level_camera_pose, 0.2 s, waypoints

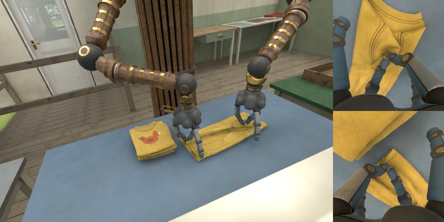R 39 549 611, -2 100 7, 91 -1 41, 0, tips 0 -9 180, 116 0 177, 0 9 179, -116 0 177. L 335 540 684, -2 100 6, 100 2 5, 0, tips 0 8 180, 116 0 177, -1 -10 180, -115 0 177. Base. Camera 586, -6 54 84, 99 11 0
R510637403498600507591499541000t500500500i500500500m500500500r500500500 L584635421498600506600502505000t500500500i500500500m500500500r500500500 B500500500

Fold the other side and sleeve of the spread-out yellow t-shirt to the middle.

R509635404499600503591499540000t500524484i501500500m500469478 L583629425499600503599501512001t500478486m501532478 B500499500
